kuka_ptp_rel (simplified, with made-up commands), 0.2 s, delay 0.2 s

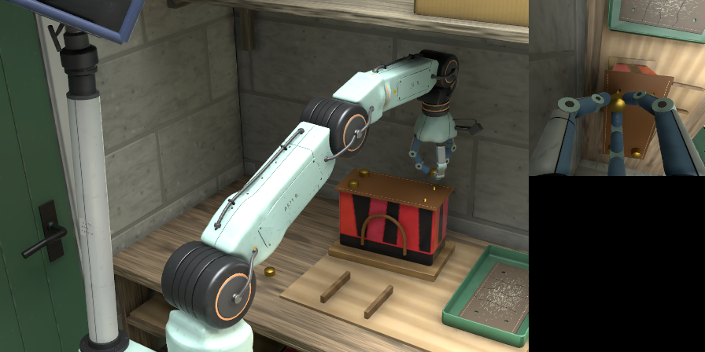R joints 8 52 35 1 82 -168, 684 -100 237, 9 -1 -100, -93 35 -9, 21, tips 0 -19 146, 17 9 145, -16 9 145. Torso joints 308. Base. Camera -788 -693 990, 73 53 -44, 57 -82 -5

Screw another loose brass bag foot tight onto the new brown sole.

PTP_REL {A1 -0.06, A2 1.53, A3 -1.23, A4 -0.08, A5 0.26, A6 0.17}
GRIP(6.7)
